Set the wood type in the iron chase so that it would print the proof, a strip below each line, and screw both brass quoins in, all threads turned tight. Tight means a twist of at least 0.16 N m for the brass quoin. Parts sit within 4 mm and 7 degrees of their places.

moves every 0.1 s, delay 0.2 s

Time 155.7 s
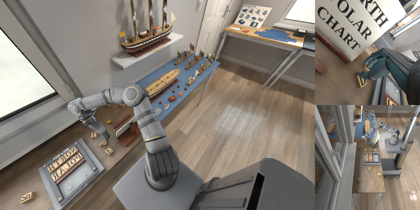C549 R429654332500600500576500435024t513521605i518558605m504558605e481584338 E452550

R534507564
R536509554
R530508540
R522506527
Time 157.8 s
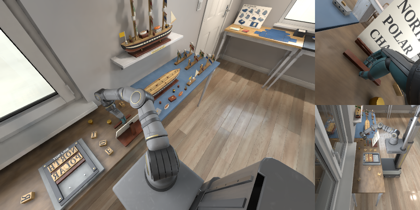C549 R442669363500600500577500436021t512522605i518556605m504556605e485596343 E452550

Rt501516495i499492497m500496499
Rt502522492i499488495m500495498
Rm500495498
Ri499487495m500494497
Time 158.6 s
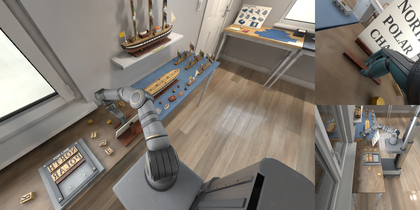C549 R442669363500600500577500436011t512528604i517551605m503552604e485596343 E452550

R501494500t502518493i500488495m500495498
R501486500t502517494i500489496
R500477500
R500471499
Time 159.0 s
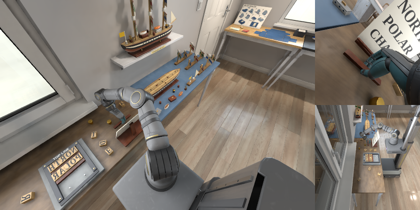C549 R442669363500600500577500436011t512528604i517551605m503552604e485596343 E452550

R497468495t502516494m501496498
R494468488
R487476476
R481486464500501500500
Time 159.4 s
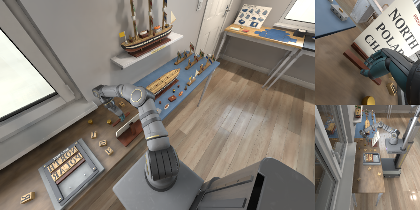C549 R442661363500600500577500436011t512528604i517551605m503552604e486591342 E452550

R474495451e491495495
R470499443t502517494i500488496m500495498
R469500438500501500500
R469500436
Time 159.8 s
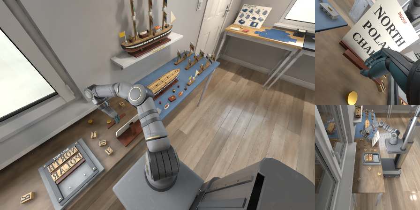C549 R437655353500600500577500436011t512528604i517551605m504552604e485587340 E452550

R470499434499501500500
R471499434499501500500
R473499434
R474499433t502516495i499490496
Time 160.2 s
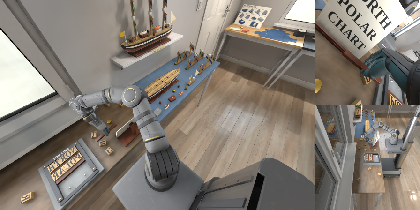C549 R426655332500600500576500435011t512528604i518551605m504552604e479586337 E452550

R475499433500501501500
R477499432t502515495
R479499432e473506480
R480499432499501500500
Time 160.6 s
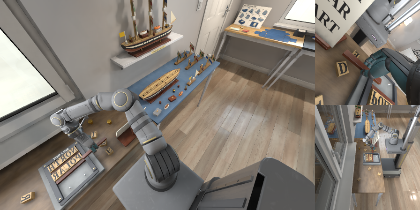C549 R417655310500600500576500435011t512528604i518551605m504552604e470585332 E452550

R482500436
R486500444
R490500457
R494499471
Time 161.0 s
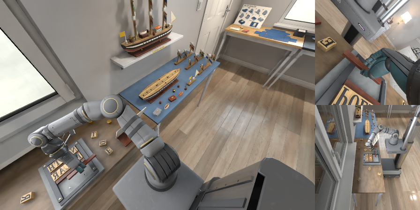C549 R411654287500600500575500434011t512528604i518551605m504552604e461587324 E452550

R497499484
hold
hold
hold
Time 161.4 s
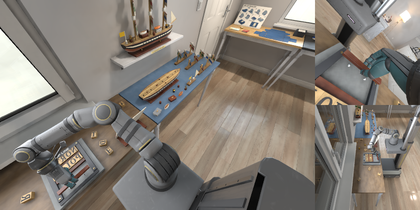C549 R408654275500600500575500434011t512528604i518551605m504552604e456588319 E452550

hold
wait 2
R498506502499502503500
R496513503498503505500
R497517503498503505500
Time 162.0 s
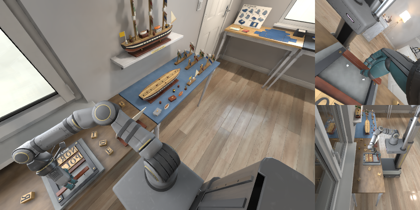C549 R408654275500600500575500434011t512528604i518551605m504552604e456588319 E452550

R499516503
R502511503
R503508504
R503506503501500499500
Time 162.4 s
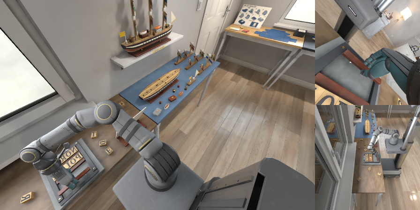C549 R407660275495600498573502432011t512528604i518551605m504552604e457590321 E452550

R502506501503500498500
R502507499505500496500
R502507498505500496500t502511497i499493498m500497499
Rt501504499i500498500m500499500
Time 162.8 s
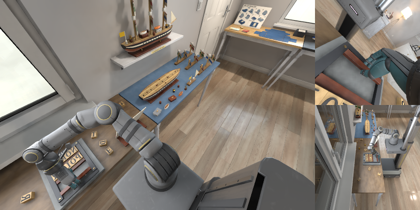C549 R407662276496600500573502432011t512527604i518550605m504552604e457590321 E452550

R501505499502500498500t500501500i500501500m500501500
Rt500499500i500502500m500502500
Rt500497500i500503500m500503500
Rt500495500i500504500m500503500
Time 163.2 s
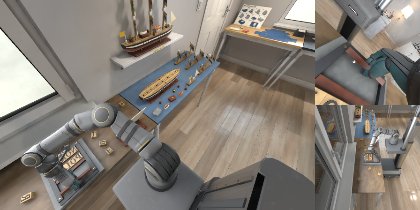C549 R408664276500600504573503432010t512528604i518550605m504552604e455591319 E452550

Rm500503501
Rm500503501
Rm500503501
Rm500504501
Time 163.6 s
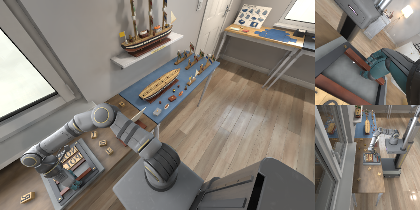C549 R408664276500600504573503432018t512523604i518554605m504554604e455591319 E452550

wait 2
R501496500498500500500
R501493500496500500500m500504501
R502493500496501500500
Rt501503500i500499501m500499501
R501498500t501505500i500497500m500496500
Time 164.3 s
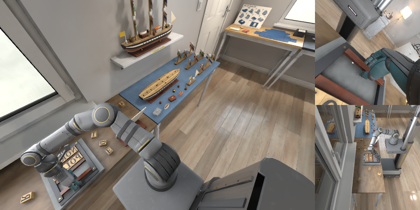C549 R408662275500600501573501431020t512523604i518554605m504557605e455591319 E452550

Ri500496500
Rm500495500
Rt501500500i499500500m499500500
Rt501512496i499493498m500497499
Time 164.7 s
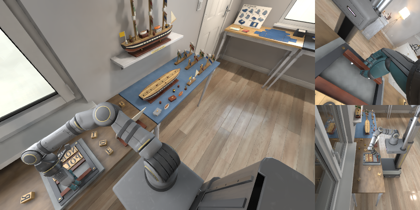C549 R408662275500600500572500431015t513526604i518553605m504554605e455591320 E452550

Rt503524490i499485494m500494497
Rt503527487i500482492m501492496
Rt503524489
Ri499483493m500492497
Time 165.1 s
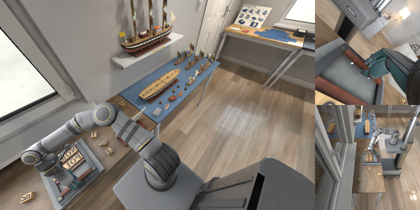C549 R408662275500600500572500431011t513529604i517552605m503553605e455591320 E452550

Rt502523490
R500496501t503522491i497485494
R498492502t503521491i498486494m500493497
R493489505500499500500t503519493i499487495m500494498
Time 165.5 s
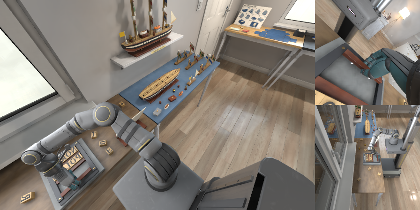C549 R408662275500600500572500431011t512529604i518551605m503553605e455591320 E452550

R489489508500498500500t502518493
R486492510500497500500t502517493i500488495
R486495510500497500500t502517494i499488496m500495498
R490497508t502516494i499489496
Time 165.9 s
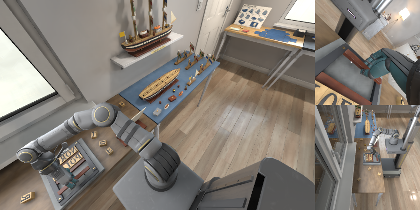C549 R405659277500600500573500432011t513528604i518551605m503553605e455591319 E452550

Rt502517494
Rm501495498
hold
hold
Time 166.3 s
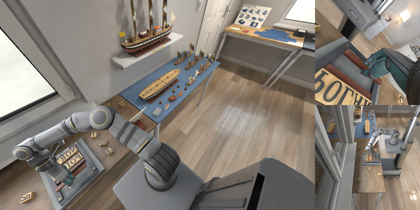C549 R402658279500600500575500433011t513528604i518551605m503553605e453592317 E452550

hold
hold
R499501503495500500500
R499503504491500499500
R498507505491500499500
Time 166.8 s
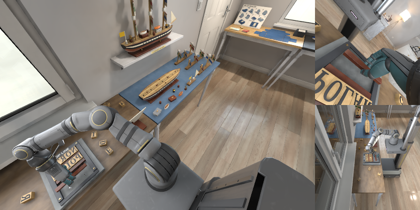C549 R402658279500600500575500433011t513528604i518551605m504553605e453592317 E452550

R499509504
R501509504
R503507505500500500500
R502506504502500498500
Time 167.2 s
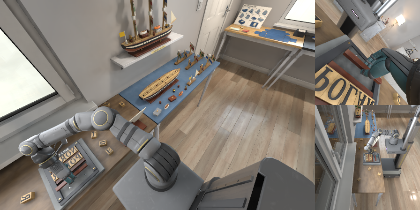C549 R402660280501600492575493434011t513528604i518551605m504553605e453596318 E452550

R500506503503500497500
R498506502505500496500
R496505502505500496500
R493503505
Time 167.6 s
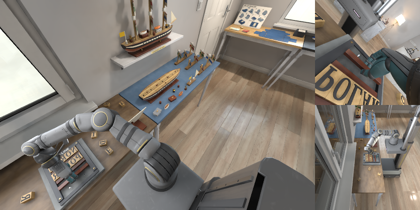C549 R402662281503600494574493434011t512528604i518551605m504553605e452597318 E452550

R491501507
R491500509
R492499508
R494499507
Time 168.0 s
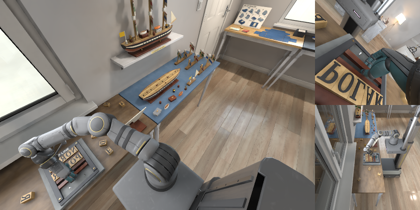C549 R400664282506600497574493433011t513528604i518551605m504553605e450599314 E452550

R495499505
hold
R499500502
R503501498t502514495i499486496
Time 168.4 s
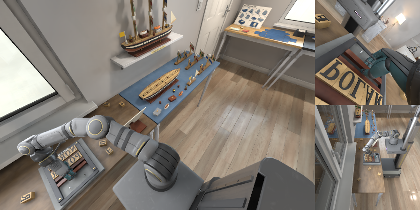C549 R397663284506600497574493433011t513530604i518553605m504554605e448601312 E452550

R508501494
R514501489
R518499486i500488495
R518499487t501514495i500490496m500496499
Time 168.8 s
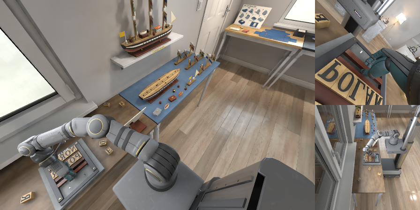C549 R398664284506600498574494433011t513529604i517552606m504553605e449600312 E452550

R515500489t501513496
R509500493t501512496i500491497m500497499
R506500496t501509497i500493498m500497499
R503500498t501503499i500498499m500499499
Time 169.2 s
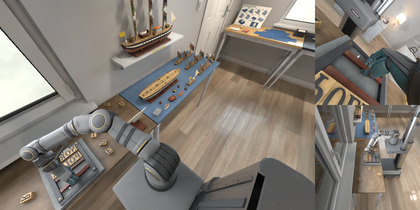C549 R404664279506600498574494433011t512528604i517551605m504553605e451597316 E452550

Rt501500500i500501500m500501500
Rt501500500i500502500
Rt500499500i500502500m500502500
Rt500498500i500502500m500503500
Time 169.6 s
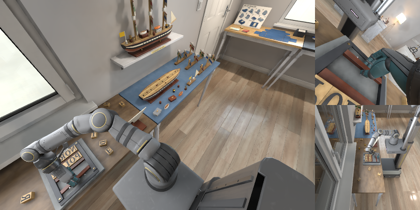C549 R405664278506600498574494433014t512527604i518553605m504554605e452596316 E452550

Ri500502500
Rt500497500m500501500
Rm500499500
hold
Rt501497500
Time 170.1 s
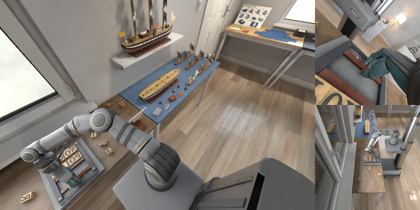C549 R405664278506600497574494433018t512525604i518556605m504556605e452596316 E452550

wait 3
R501492500501500503500e505494505
R502483500503500506500e509486508
R502472500
R501468501502500504500
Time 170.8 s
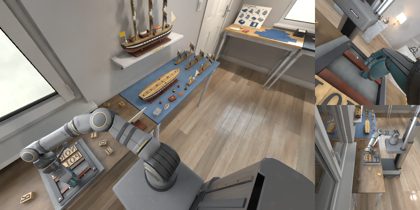C549 R405663278505600498574495433020t513523604i518556605m504556605e452596317 E452550

R500475501
hold
hold
hold
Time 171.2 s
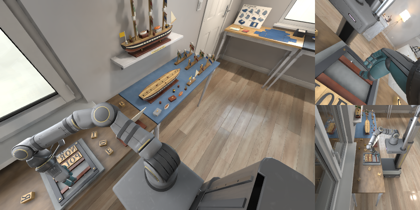C549 R405654278500600500574500433020t513523604i518556605m504556605e455590318 E452550

hold
B500501500
B501510500
B504525500
B506540501
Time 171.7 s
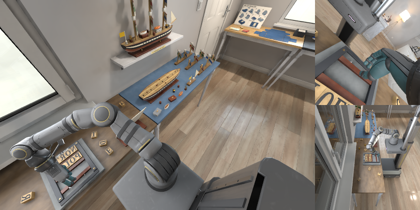C549 R405654278500600500574500433020t513523604i518556605m504556605e455590318 E452550

B507547501
B506546501
B505535500
B503518500
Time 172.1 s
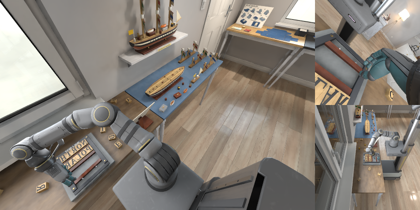C549 R405654278500600500574500433020t513523604i518556605m504556605e457590320 E452550

hold
hold
R501499500
hold
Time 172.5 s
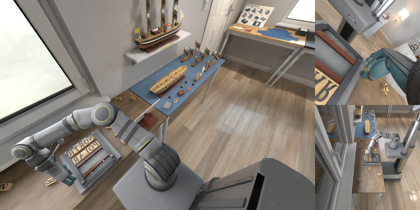C549 R405654278500600500574500433020t513523604i518556605m504556605e455589318 E452550

hold
hold
R497501494500502500500t500498500i500503500m500503500
R492502486500504500500t500492500i500508500m500508500
R484502470499508500500t500487500i500513500m500513500
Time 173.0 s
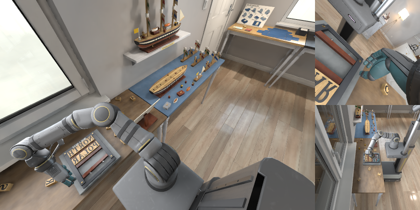C549 R405654278500600500574500433020t513523604i518556605m504556605e455590318 E452550

R476501456499511501500
R468501441500515501500
R463503432500517501500
R463506431500518500500
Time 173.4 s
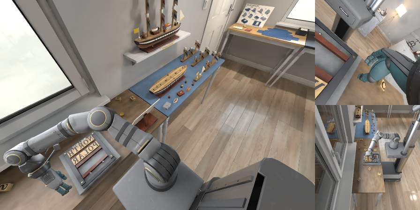C549 R400654270501600500569500428042t513512604i518567605m504567605e451591314 E452550

R466509437499517500500
R474509452500513501500
R482507467500509501500
R490503482500505501500
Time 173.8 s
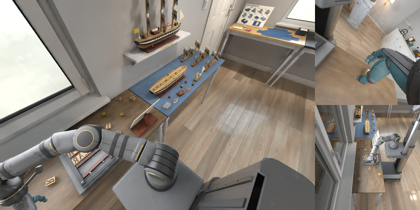C549 R389656248501600500554500416047t513510604i518569605m504569605e443598297 E452550

hold
hold
hold
hold
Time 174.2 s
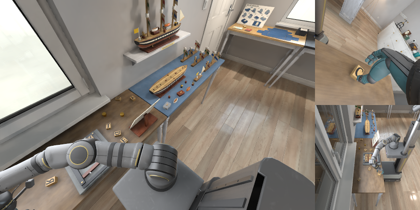C549 R384658240500600500547500412047t513510604i518569605m504569605e442602288 E452550

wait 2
R500509502
R500519503
R500526503500501500500
R500525502
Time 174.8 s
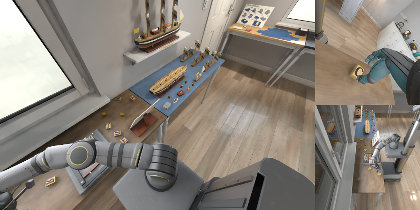C549 R384659240500600500547500412047t513510604i518569605m504569605e441602288 E452550

R500517501
Rt500504500i500497500m500497500
Rt500506500i500495500m500495500
Ri500495500
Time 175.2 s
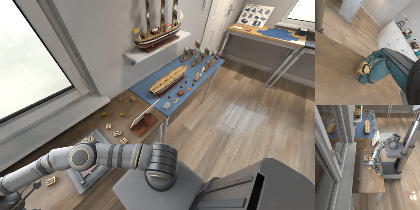C549 R383667240500600500547500412047t513510604i518569605m504569605e441606287 E452550

Rt500504500i500495500m500495500
Ri500498500m500499500
Rt501515498i500491499m500495499
Rt502528492i499483495m500492497
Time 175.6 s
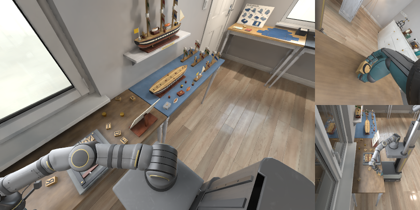C549 R383667240500600500547500411036t513515604i518563605m504564605e441606287 E452550

Rt502530490i499481495m500490497
Rt502527491m500489497
Rt502523493i500484496m500491498
Rt501519495i500486497m500493498
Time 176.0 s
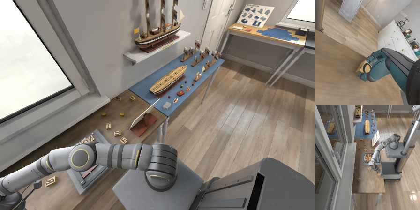C549 R383667240500600500547500411032t513518604i517562605m504563605e441606287 E452550

Rt501515497i500489498m500494499
R500498501t500511498i500492499m500496499
R500490501t500508498i500494499
R501481502t500507499i500495500m500497500
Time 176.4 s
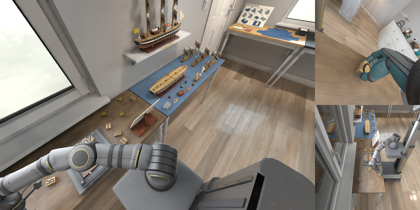C549 R383667240500600500547500411033t513517604i518562605m503563605e441606287 E452550

R504470506499499500500t500506499
R509464513499498500500t501510499i500494499
R517467527500496500500m500496499e510474536
R526475541500494500500t501510499
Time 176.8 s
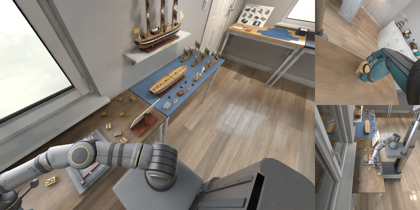C549 R384661241500600500547500412034t513516604i518562606m503563606e441604288 E452550

R534485554500492500500t500508499i500495499m500497499
R539492562500490500500
R543497567500490499500i500496499
R544499569500489499500
